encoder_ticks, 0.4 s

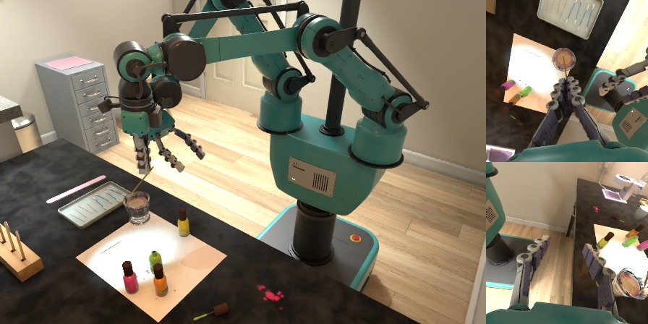R joints 28 36 142 57 113 75, 488 -198 114, 2 86 -50, 100 -2 0, 70. L joints -30 51 91 4 88 154, 639 -195 171, -1 -8 -100, -83 -56 5, 3. Torso joints 19. Camera 1088 420 644, -68 -50 -54, -59 81 1
2366,2459,3661,2695,3333,2907,70,1706,2633,3088,2095,3050,3798,3,19

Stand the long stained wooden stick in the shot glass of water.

2366,2459,3661,2695,3333,2907,70,1708,2644,3178,2097,3046,3796,3,19
